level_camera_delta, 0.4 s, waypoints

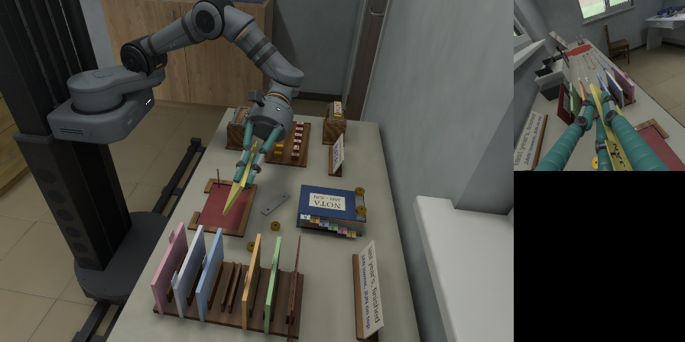R -18 466 557, -33 39 -86, -89 -42 15, 14. Base. Camera 655, 1 62 78, 100 -2 0

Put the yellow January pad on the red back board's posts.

R490541532510500559486 B500500500
